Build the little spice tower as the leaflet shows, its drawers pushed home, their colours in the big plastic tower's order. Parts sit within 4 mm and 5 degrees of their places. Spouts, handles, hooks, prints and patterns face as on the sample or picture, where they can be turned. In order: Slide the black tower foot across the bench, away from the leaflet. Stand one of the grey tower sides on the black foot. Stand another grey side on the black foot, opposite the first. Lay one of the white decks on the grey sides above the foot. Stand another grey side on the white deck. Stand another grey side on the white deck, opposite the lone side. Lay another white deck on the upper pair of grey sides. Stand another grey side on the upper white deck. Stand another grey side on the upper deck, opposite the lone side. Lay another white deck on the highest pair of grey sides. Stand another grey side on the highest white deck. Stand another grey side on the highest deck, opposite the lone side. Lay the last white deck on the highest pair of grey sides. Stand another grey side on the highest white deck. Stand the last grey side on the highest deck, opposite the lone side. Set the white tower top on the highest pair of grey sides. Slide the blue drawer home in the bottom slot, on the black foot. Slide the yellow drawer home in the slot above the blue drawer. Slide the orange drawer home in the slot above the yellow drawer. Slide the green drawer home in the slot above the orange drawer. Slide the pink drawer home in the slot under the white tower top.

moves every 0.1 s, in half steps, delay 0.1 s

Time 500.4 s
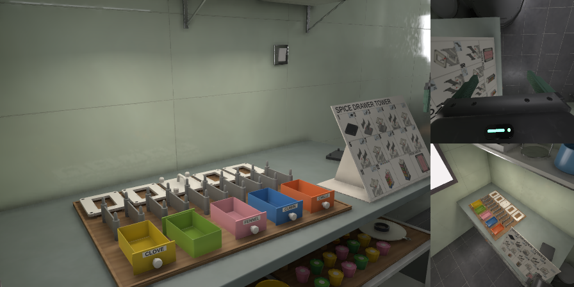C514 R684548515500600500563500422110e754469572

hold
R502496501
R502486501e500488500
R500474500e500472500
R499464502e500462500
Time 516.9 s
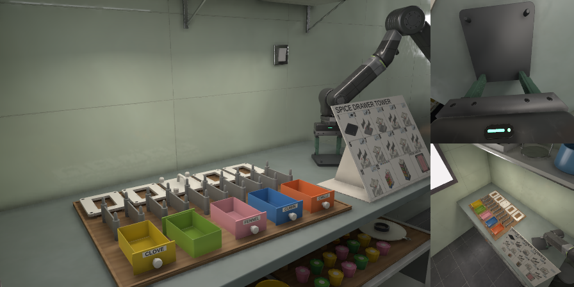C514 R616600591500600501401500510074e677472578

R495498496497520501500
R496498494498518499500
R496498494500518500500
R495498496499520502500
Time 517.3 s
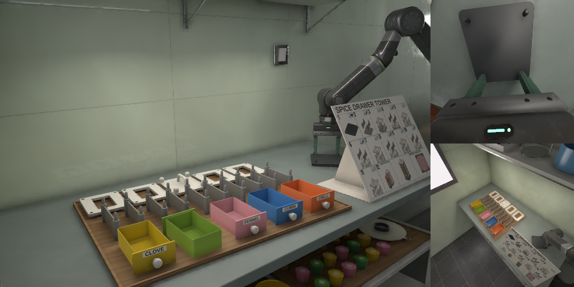C514 R615600590500600501403500525074e676473578

R497498497497520501500
R497498495498518499500
R496498494498518499500
R496498494497520501500
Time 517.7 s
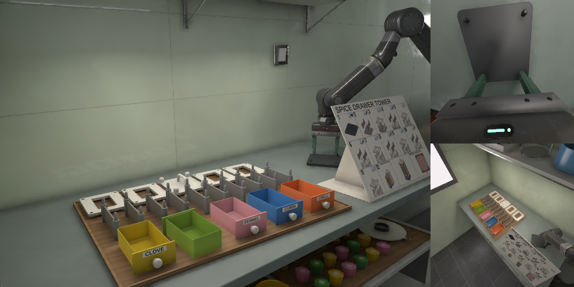C514 R613600589501600501408500538074e676474577

R495498496499520502500
R497498497500518500500
R496498494498518499500
R495498496497518501500
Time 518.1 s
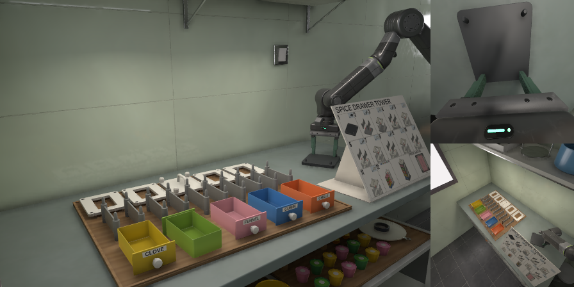C514 R612600588500600501414500552074e675475577

R495498496499518502500
R495498496499520502500
R495496496497520501500
R495496496497516501500
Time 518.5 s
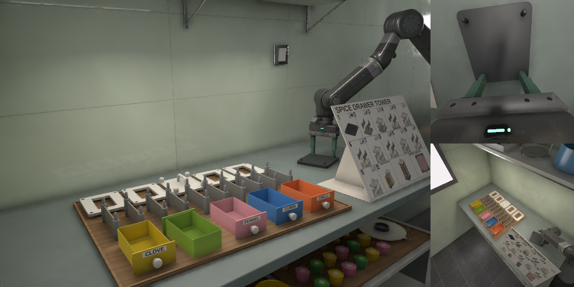C514 R610600588500600501423500564074e675475576

R497498497499514502500
hold
hold
hold
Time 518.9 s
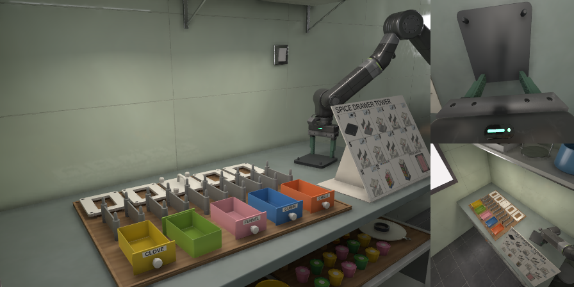C514 R610600587500600501428500570074e674476576

hold
R501496498498500499490
R501496498498500499490
R502496501499500502490
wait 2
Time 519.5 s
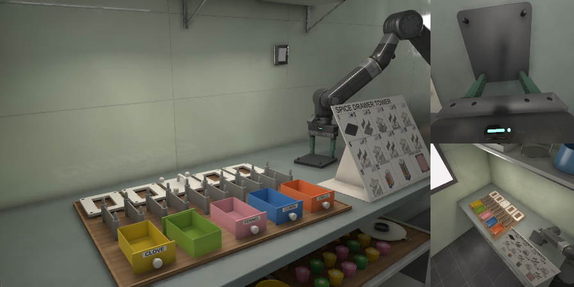C514 R609600587500600500428500570074e674476576

R502498501500500500476
hold
hold
hold
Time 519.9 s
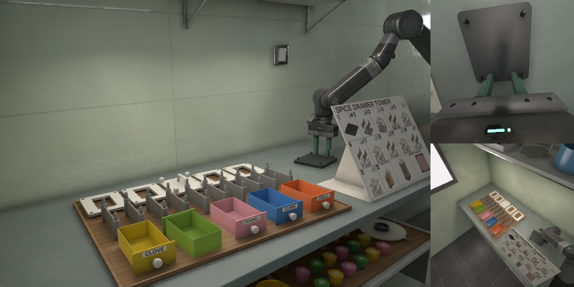C514 R609600587500600500428500570040e674476576

hold
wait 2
R503470499
R503444497
R506438494500498500500
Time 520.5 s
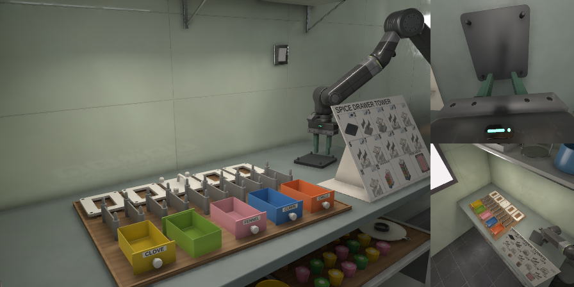C514 R609596587500600500428500570040e675475576

R507444490500492500500
R507448485500472500500
R508448482500454500500
R511450480500444500500
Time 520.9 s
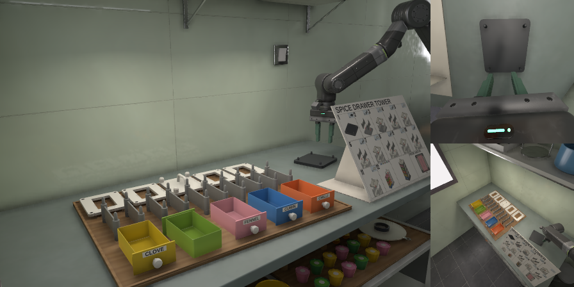C514 R610584584500600500419500558040e681467576

R511454478500438500500
R509456478500438500500
R509458478500438500500
R511460478500438500500
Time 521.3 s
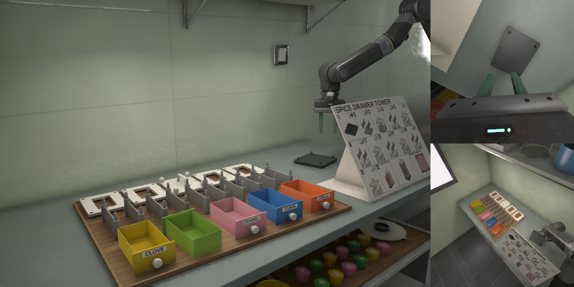C514 R612574580500600500401500515040e686461574

R511462478500438500500
R509462480500438500500
R511464480500438500500
R509464480500438500500
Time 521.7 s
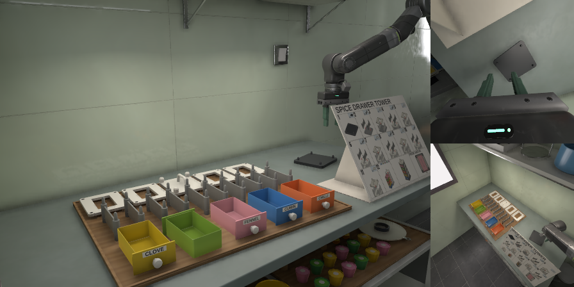C514 R614566575500600500405500468040e691457572

R511466480500438500500
R511466480500438500500
R511464478500438500500
R509464478500438500500
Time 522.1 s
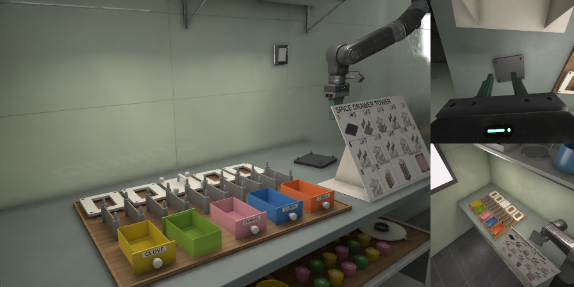C514 R616559571500600500431500427040e695453570

R509464478500438500500
R511466478500438500500
R511466478500440500500
R511462478500440500500
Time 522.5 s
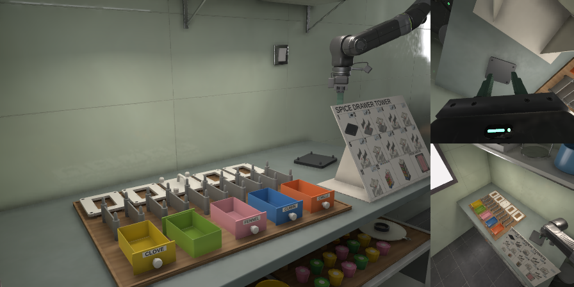C514 R617551566500600500472500404040e700450569

R512462476501438498500
R512460476501438498500
R510458474500438500500
R513458473500440500500
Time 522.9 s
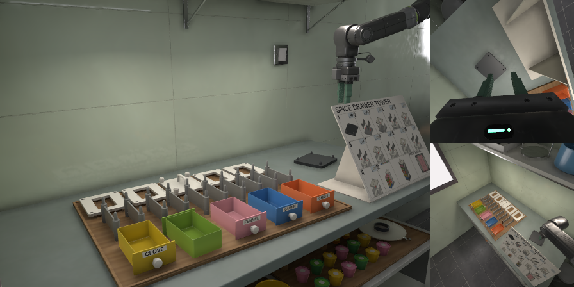C514 R619543561500600500519500402040e703448567

R512460475500446500500
R511464480500458500500
R509474484500470500500
R505486491
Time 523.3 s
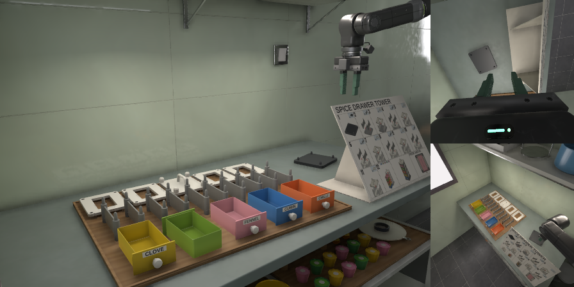C514 R621535555500600500554500416040e708445566

R503494499500496500500
hold
hold
hold
hold
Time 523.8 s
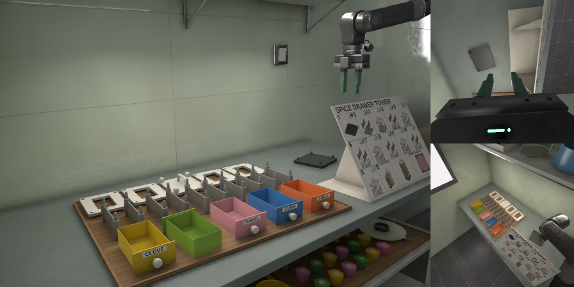C514 R621534555500600500558500418040e708445566

B500501498
B500504493
B500509487
B500513479
R505498497 B499517472
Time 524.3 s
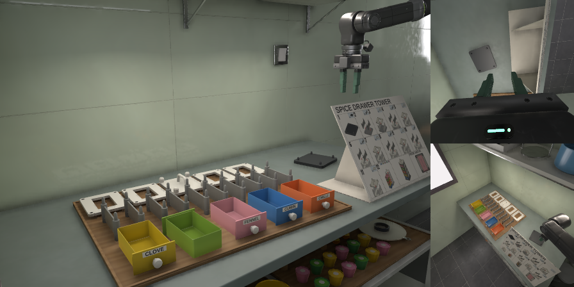C514 R621534557500600500556500417040e709445566

B499522465
B500526459
B500530452
B500533447
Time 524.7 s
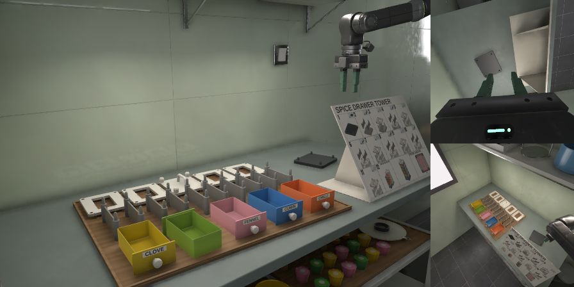C514 R625534566500600500547500412040e712445566

B501536442
B501539437
B501542432
B501544428
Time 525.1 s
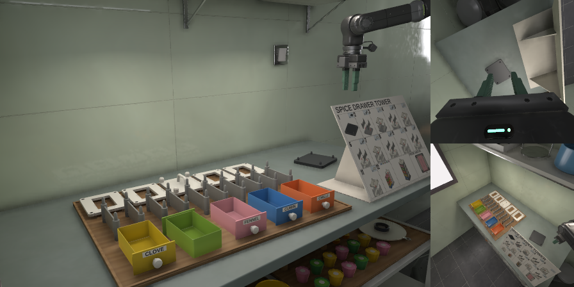C514 R631534580500600500530500405040e718445565

B501546425
B501548422
B502550420
B502550419
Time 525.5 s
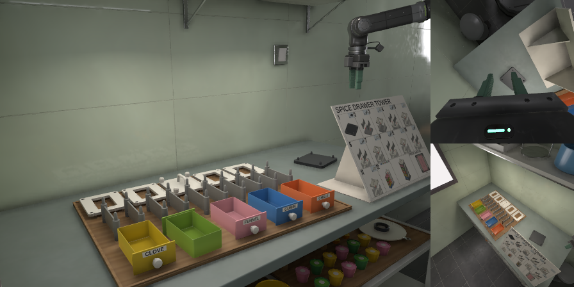C514 R644534598500600500507500400040e724445562

B502550418
B501551418
B501551419
B502550420
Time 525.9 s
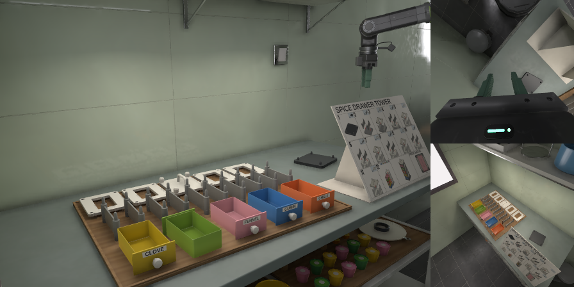C514 R662534612500600500482500402040e731445558

B502548421
B501547424
B501545427
B501543430
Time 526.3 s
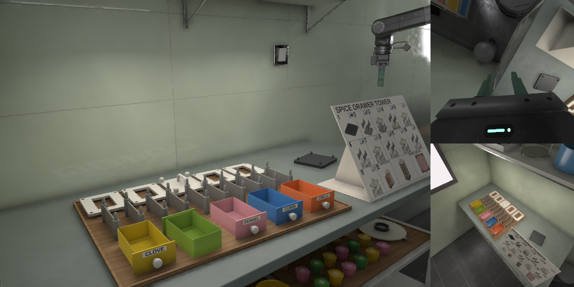C514 R682534621500600500459500409040e736445552

B501540434
B500538440
B500535445
B500531450
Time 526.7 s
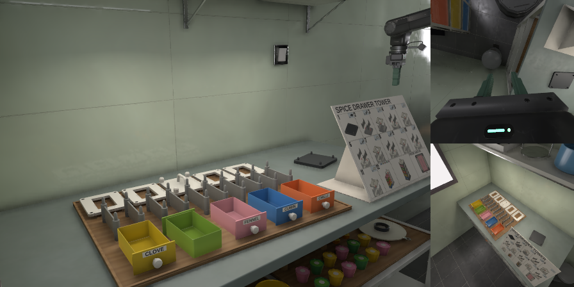C514 R700534625500600500441500419040e739445546

B500527456
B500523462
B500519469
B500515476
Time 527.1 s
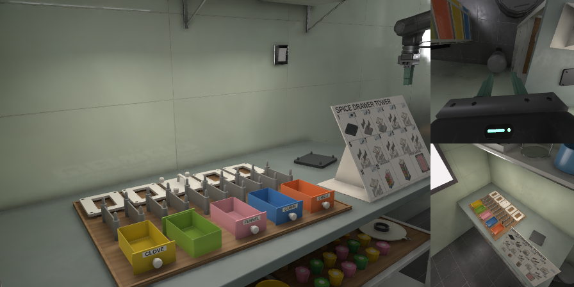C514 R713534625500600500430500428040e740445542

B500511483
B500506489
B500503496
B500504499
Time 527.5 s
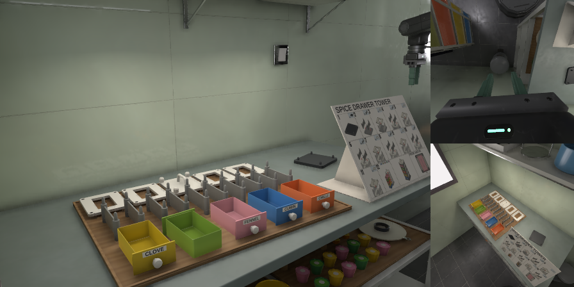C514 R718534625501600500426500432040e740445541

B501509499
B502517498
B503524497
B504529496
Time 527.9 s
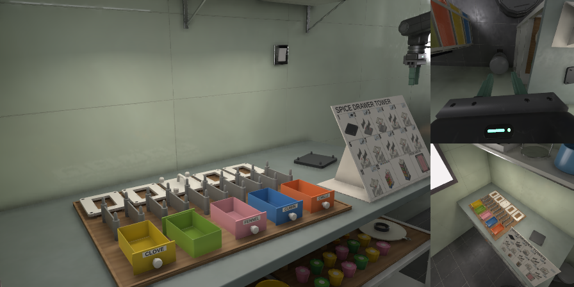C514 R716534623500600500426500433040e737445538

B504534495
B505540494
B506545493
B506550493
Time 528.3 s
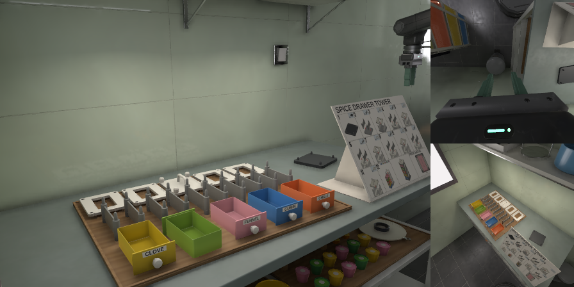C514 R706534614500600500425500434040e727445529

B507554492
B508558491
B508562491
B508565491
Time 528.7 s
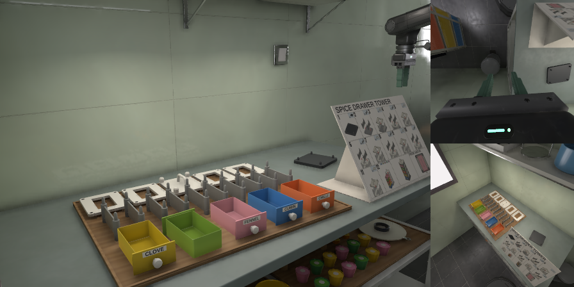C514 R691534601500600500423500436040e709445515

B508567490
B509568490
B509570490
B509571490
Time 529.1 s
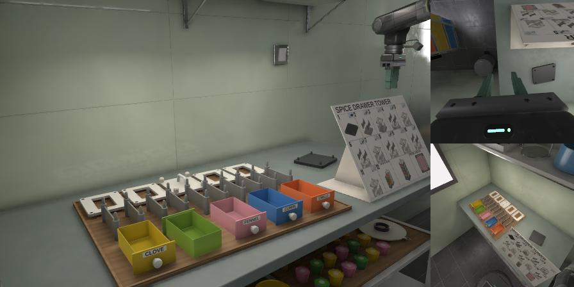C514 R671534585500600500421500438040e687445498

B510571489
B510570489
B509569490
B508568490
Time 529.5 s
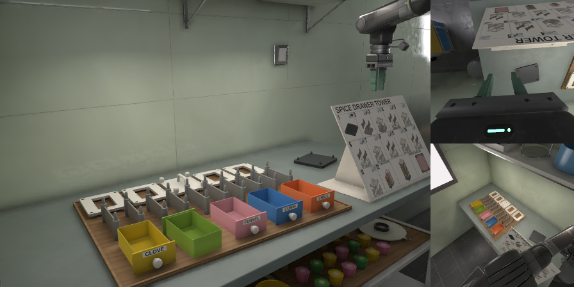C514 R650534568500600500419500441040e663445482

B508566490
B508563491
B508560492
B508557492
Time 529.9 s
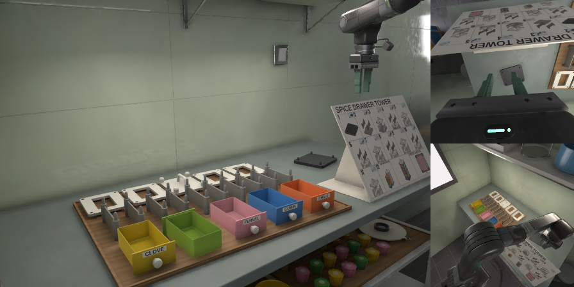C514 R630534553500600500418500443040e640445466

B507553492
B506548492
B505543493
B505538495
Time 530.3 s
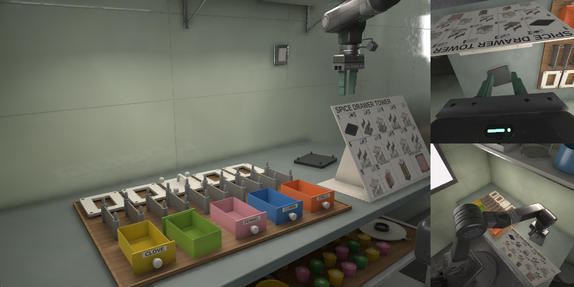C514 R613534542501600500416500445040e621445455

B504532496
B503526496
B503521496
B502515498
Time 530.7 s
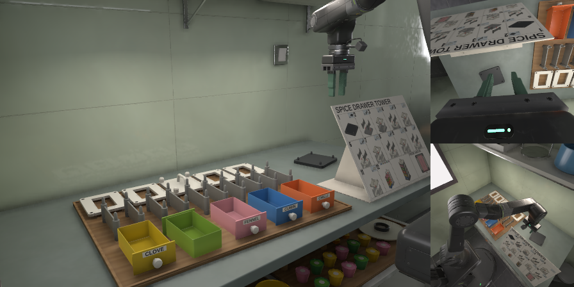C514 R602534535501600500416500446040e609445447

B501508499
hold
hold
hold
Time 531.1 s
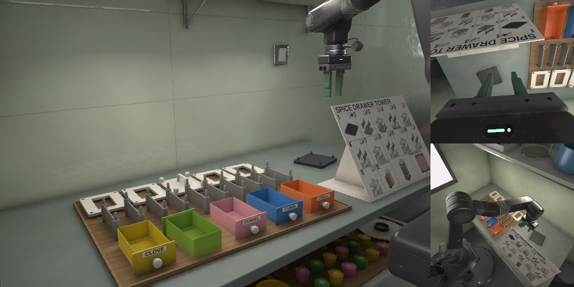C514 R599534533501600500415500447040e606445445

hold
hold
B502502500
B510507500
B519513500
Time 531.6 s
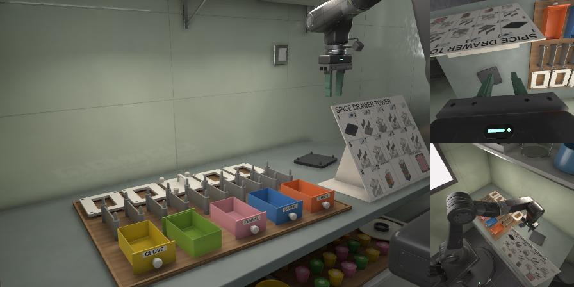C514 R599534533500600500415500447040e606445446

B521515500
B513510500
hold
hold
